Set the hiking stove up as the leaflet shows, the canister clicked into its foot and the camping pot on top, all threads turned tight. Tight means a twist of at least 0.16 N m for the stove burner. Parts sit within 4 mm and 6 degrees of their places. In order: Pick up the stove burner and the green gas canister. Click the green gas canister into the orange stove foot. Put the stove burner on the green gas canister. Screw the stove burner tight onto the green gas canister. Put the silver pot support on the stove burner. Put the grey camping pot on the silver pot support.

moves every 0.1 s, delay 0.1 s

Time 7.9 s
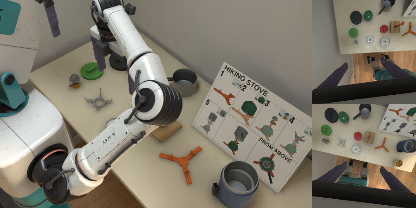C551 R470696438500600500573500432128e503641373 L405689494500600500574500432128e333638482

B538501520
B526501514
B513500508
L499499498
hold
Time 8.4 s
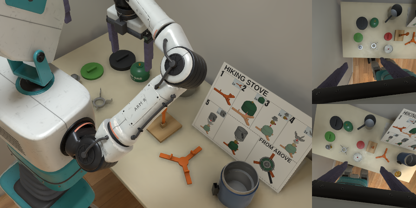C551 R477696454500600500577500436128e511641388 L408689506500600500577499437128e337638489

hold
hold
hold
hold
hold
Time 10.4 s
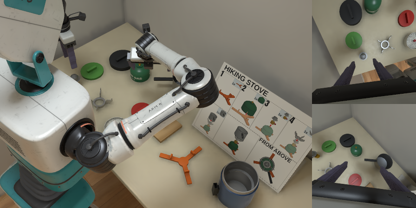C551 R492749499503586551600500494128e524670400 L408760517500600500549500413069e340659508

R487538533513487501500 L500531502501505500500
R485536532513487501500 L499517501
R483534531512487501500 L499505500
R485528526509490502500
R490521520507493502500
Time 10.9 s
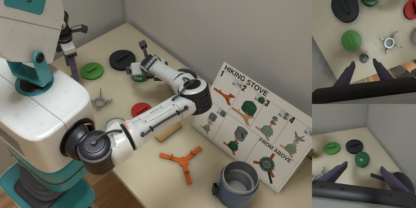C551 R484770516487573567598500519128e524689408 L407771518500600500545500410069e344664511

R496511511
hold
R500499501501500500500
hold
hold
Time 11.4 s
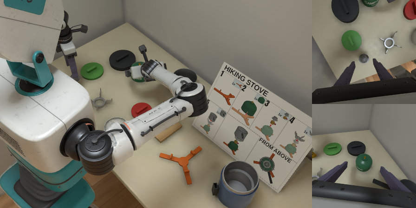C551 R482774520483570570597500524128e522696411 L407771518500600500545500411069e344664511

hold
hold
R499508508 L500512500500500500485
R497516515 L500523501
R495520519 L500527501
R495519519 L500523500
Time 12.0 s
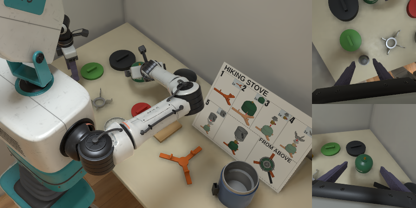C551 R481780526483570570597500524128e518699416 L407779518500600500545500411054e348666514

R495519518 L500513500
R496518518 L500504500
R496516517
R497513514
R498508509
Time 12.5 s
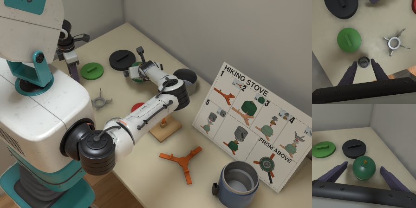C551 R479789534483570570597500524128e510705423 L407783518500600500545500411054e350668514

hold
hold
R501499500500500500460 L500500500500500500467
R501499500500500500460
R501500500500500500460
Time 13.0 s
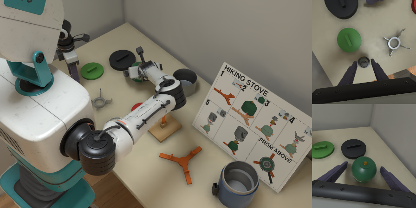C551 R479790536483570570597500524128e508707425 L407783518500600500545500411054e349668514

R500500500
R500500500500500500469
hold
hold
hold
R500486500 L500488500e491500498
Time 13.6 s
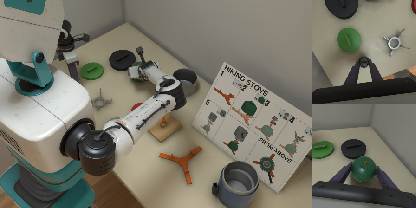C551 R479790536483570570597500524088e508707425 L407783518500600500545500411034e349668514

R499472498 L500475499e486494494
R497465492e511470494 L503465496500501500500
R495467483500499500500e515471489 L507460494500502500500
R490477472500496500500 L509457495500503500500
R483489463500494500500 L509457497499503500500
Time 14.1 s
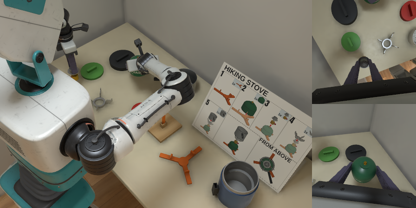C551 R476775528482570569597500526088e515694420 L410764516500600501542500409034e343661510

R475497461500494501500 L509457499499503500500
R466502463500493501500 L508460501500503500500
R459501469500493500500 L505468502
R458497476500494500500 L503478502500501501500
R465495485 L502489501
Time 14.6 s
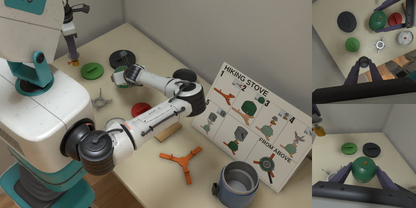C551 R460774511475570567593499536088e521697412 L413745516500600500539500408034e342656506

R474495492
R486497496
R495498499
hold
hold
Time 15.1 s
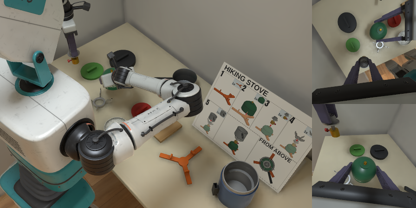C551 R450772508473570566593500538088e520699414 L414744517500600500538500408034e343655506

B499500499
B495500492
B487500479
B478501465
R500498498 L500498498 B470501452
R500499498 B464502442
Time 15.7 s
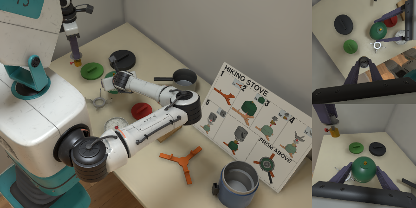C551 R455772499478570568595500530088e515699396 L419744510499600500531500405034e348655505

R501499499 L501499499500501499500 B460502434
B458503431
B458503430
B460503433
B463502439
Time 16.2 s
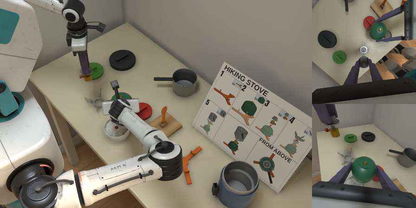C551 R464772466497570572600500505088e494699351 L431744487500600500504500400034e362655500

B469501449
B476501460
L500500501 B484501474
R500501501 B493500488
R499500502 L499500502500499500500 B502500492
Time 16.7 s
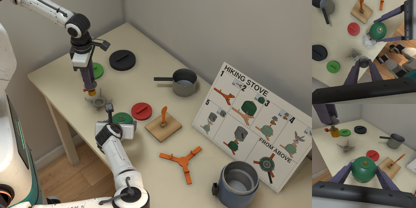C551 R464772446508570571599500489088e479700330 L435743471500600500488500401034e368655496

R500500501 B509500484
L502501500 B514500470
B519499457
R501500498 B524499446
R501500499 L501499499 B528498437
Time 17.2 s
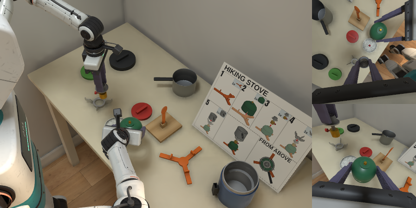C551 R478772438516570570598500478088e482699319 L453744466500600500478500402034e393655498

L501499499500501500500 B530498431
R501499499 B531498429
R500499499 B531498429
B530498432
B528498437
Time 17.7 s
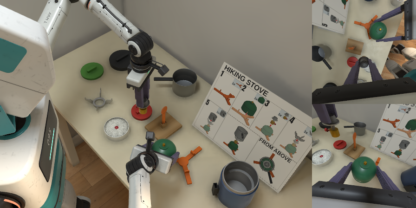C551 R510772410534570563588500453088e481699295 L493744444500600500452500412034e444655491

B525498445
B520499455
L499500501 B514500467
R499499501 B508500481
hold
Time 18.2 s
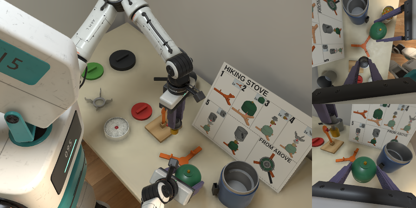C551 R526772388544570556578500438088e477699281 L515744424500600500438500422034e471655481

R499499502 L499499501
hold
R500499500 L499499501500499500500
hold
hold
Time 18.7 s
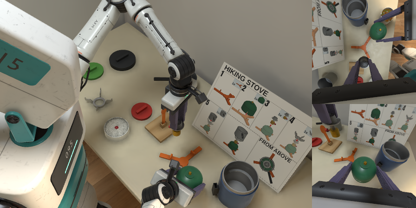C551 R525772388545570556578500438088e477699282 L515744425500600500438500422034e470655482

hold
R498501513
R497504528
R496506540500499500500
R497506545 L501500500
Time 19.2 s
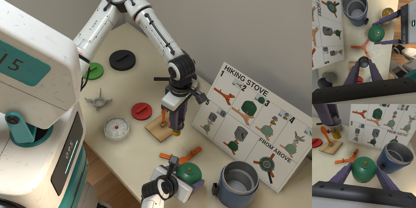C551 R525773394544570556578500438088e479701287 L515744424500600500438500422034e470655481

R498508546 L505501495500504500500
R498511543 L510503490500508500500
R499513532 L514503487500510500500
R500513520 L515503485500511500500
R500508509 L512504488500510499500
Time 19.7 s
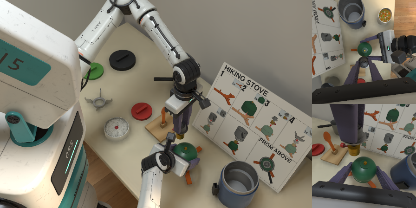C551 R524780418544570556579500438088e482710311 L520745420500600500429500430034e477654475

L508505492499507499500
L504503496
R500499499500499500500 L500501499500501500500
hold
R500500499
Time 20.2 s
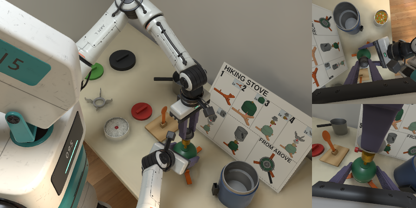C551 R524781419544570557579500439088e482710311 L523747417500600500423500436034e479655473

L500499501
hold
hold
hold
R499504501
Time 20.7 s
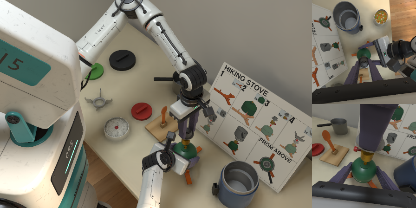C551 R524781419544570557579500439088e482710311 L523747417500600500423500436034e479655473

R499509502
R500510501
R500509500
R499509500
R500509500
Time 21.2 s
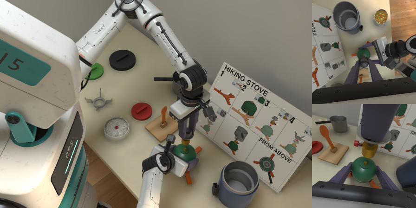C551 R524787420544570557579500439088e481714312 L523747417500600500423500436034e479655473

R500509499499500501500
R500510499
R499514499498501502500
R499518498497501502500
R499518498
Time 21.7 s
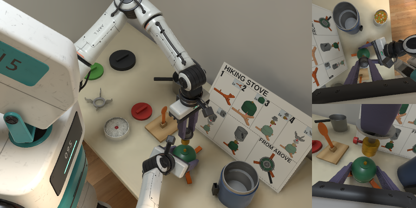C551 R524788420544570557579500439089e481715313 L522746417500600500423500436034e479655473

hold
R500511499
R500505499499500501500
R500499499
R500494499500500500500
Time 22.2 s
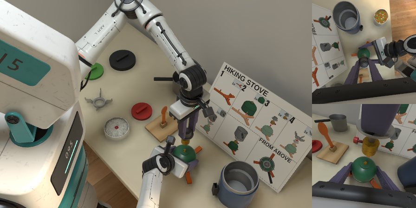C551 R524788420543570557579500439088e481714312 L522747417500600500423500436034e479655473

R500493500
R500495500
hold
hold
R500499500
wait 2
R500502500
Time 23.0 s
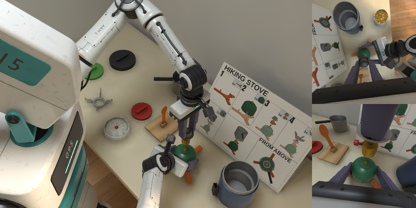C551 R524786420543570557579500439088e481713312 L523747417500600500423500436034e479655473

R500504500
R500505500
R499505500
hold
hold
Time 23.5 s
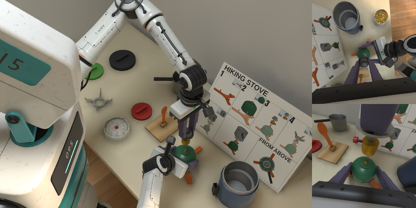C551 R524788420544570557579500439088e481714312 L523747417500600500423500436034e479655473

L501513500
L502526501
L502529501
L501524500500497500500
L501514500500482500500
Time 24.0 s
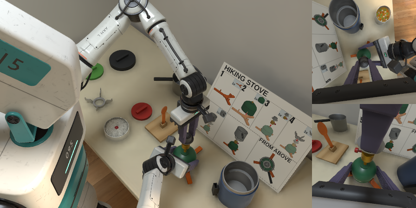C551 R524788420544570557579500439088e481714312 L523757417500600500423500436034e483659472

L501504500500466499500
L500499500500460499500
L500499500500459500500e499499500
L500500501500459500500e500504503
L500501501500461500500
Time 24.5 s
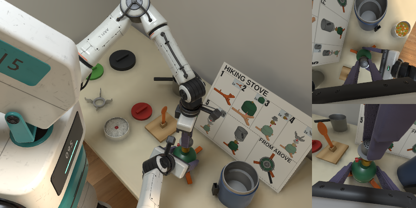C551 R524788420544570557579500439088e481714312 L523759417500600500479500402034e483657470

L500503500499476500500
L500506500
L500508500500499500500
L500507500500503500500
L500504499500522500500
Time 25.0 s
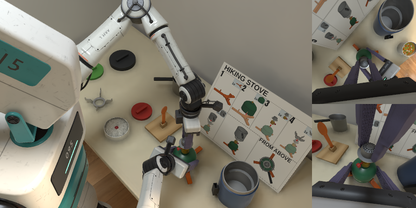C551 R524788420544570557579500439088e481714312 L523762418500600500509500400034e483658470

L500504499500542500500
L500504499500550500500
L500504499500552500500
L500504500500552500500
L500504500500552500500e502505502
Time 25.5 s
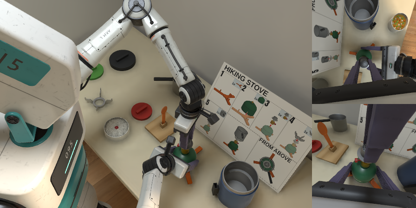C551 R524788420544570557579500439088e481714312 L523762417500600500433500425034e484662473

L500504500500552500500e502505501
L500504500500552500500e502508503
L501504500500552500500e502509503
L501504500500552500500e502508503
L501504500500552500500e501508504
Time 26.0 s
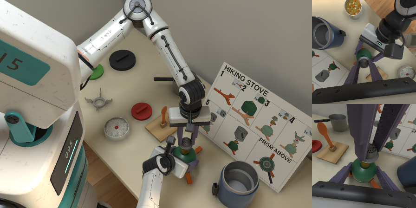C551 R524788420544570557579500439088e481714312 L523762417500600500400500505034e484664474

L501504500500552500500e501508504
L501504500500552500500e501506502
L501504500500552500500e501503500
L501504500500552500500e501501499
L501504500500552500500e501496497
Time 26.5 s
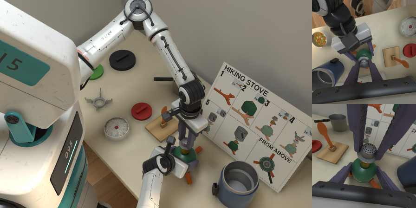C551 R524788420544570557579500439088e481714312 L523762418500600500457500590034e484667476

L501504500500552500500
L501504500500552500500
L501504500500552500500
L501504499500548500500
L501504499500530500500
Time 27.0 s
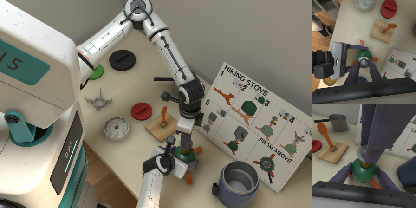C551 R524788420544570557579500439088e481714312 L523762418500600500551500586034e484668476

R499502500500500500500 L501504499500511500500
hold
hold
L501504499500502500510
L501504499500503500500
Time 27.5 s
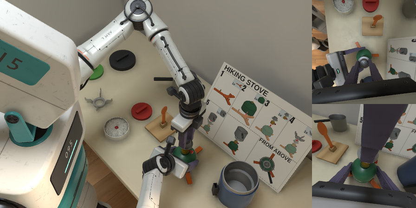C551 R524788420544570557579500439088e481714312 L523762418500600500565500576034e484668476

hold
L501504499500498500500
L501504499500479500500
L501501500500458500500
L500499500500449499500
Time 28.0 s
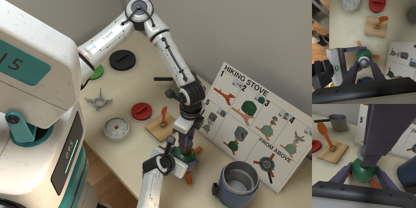C551 R524788420544570557579500439088e481714312 L523763417500600500539500592044e485667475

L500500500500448499500
L500500500500448500500e499496498
L500500500500447500500
L500500500500447500500
L500499500500448500500
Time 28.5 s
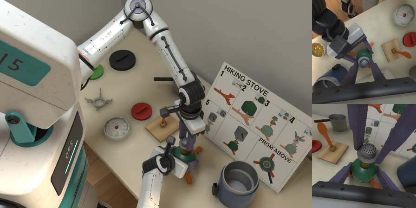C551 R524788420544570557579500439088e481715312 L523763417500600500451500587044e484665474

L501499500500448500500
L501500500500448500500
L500500500500448500500
L500500500500448500500
L500500501500448500500e500494496
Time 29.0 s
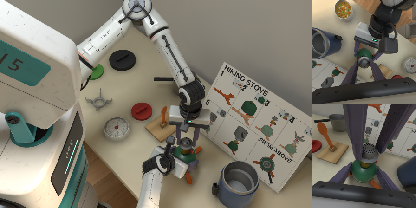C551 R524788420544570557579500439088e481715312 L523763417500600500400500495044e484659470

L500500501500447500500e500501501
L500500500500447500500
L500500500500448500500e500499499
L500500500500448500500e500501501
L500500500500448500500e500499499
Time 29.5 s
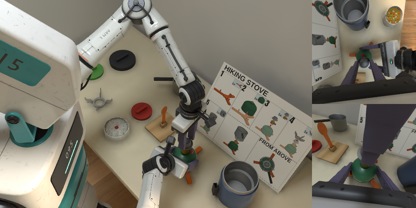C551 R524788420544570557579500439088e481714312 L523763418500600500452500412044e484658470

L500500500500448500500e500501501
L500500500500448500500
L500500500500448500500e500501501
L500499500500447500500
L500500500499447500500e500501501
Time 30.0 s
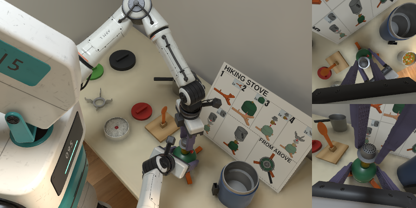C551 R524788420544570557579500439088e481715312 L523763417500600500540500408044e484658470

L500500499500448500500e500502503
L500500500500448500500e500500500
L501500500500448499500e499501502
L500500500500448500500
L500500500500451500482
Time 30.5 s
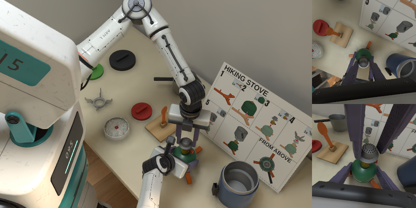C551 R524788420544570557579500439088e481715312 L523762417500600500599500485044e484658470

L500499500500468500500
L500500500500491500500
L500501500500519500500
L500501500500543500500
L501500501500553500500
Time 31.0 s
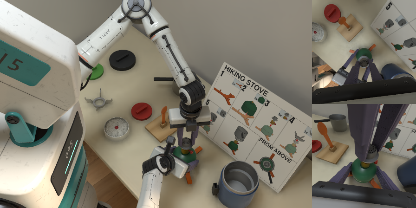C551 R524788420544570557579500439088e481715312 L523762417500600500600500490034e484658469

L501500501500554500500
L501500501500554500500
L501500500500554500500
L502500500500554500500e501512508
L502500500500554500500
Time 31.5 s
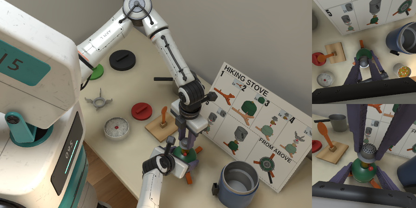C551 R524788420544570557579500439088e481715312 L523762417500600500552500414034e484661472

L502501500500554500500
L502501500500554500500
L502501500500554500500
L502501499500555500500
L502501499500555500500e501500499
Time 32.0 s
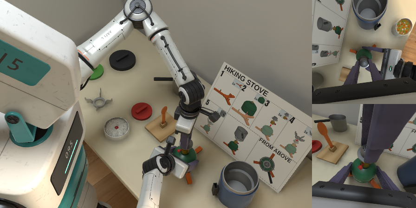C551 R524788420544570557579500439088e481715312 L523762418500600500443500418034e484667476

L502500499500554500500
L502501498500554500500
L501501498499554500500e500500500
L501501498499554500500
L501500498500554500500
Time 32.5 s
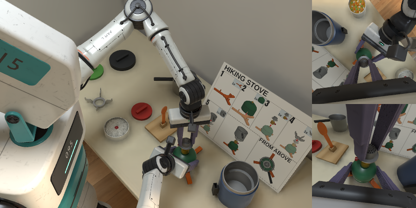C551 R524788420544570557579500439088e481715312 L523763418500600500400500507034e484667475

L501501498499554500500
L500501498499555500500e500496497
L500500498500555500500
L500500498500554500500
L500501499500554501500
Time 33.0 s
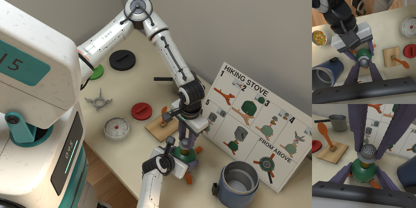C551 R524788420544569557579500439088e481715312 L523763418501600500456500590034e484667476

L500501499500554501500e501497497
L500500499500554500500
L500500499500554500500
L500501500500554500500
L500501500500550500500
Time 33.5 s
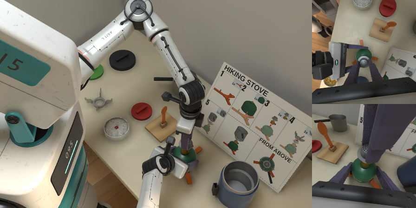C551 R524788420544570557579500439088e481715312 L523763417500600500555500583034e484668476

L500500500500531500500
hold
hold
L500500500500500500500
L500500500500501500510
L500500500500502500500
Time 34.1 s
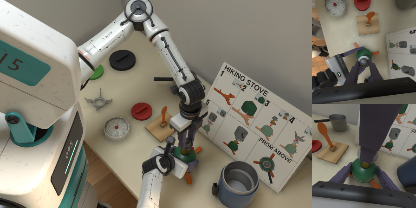C551 R524788420544570557579500439088e481715312 L523763417500600500576500565034e484669476

L500500500500502500500
hold
L500500501500497500500
L500501501500477500500
L500501500500456500500
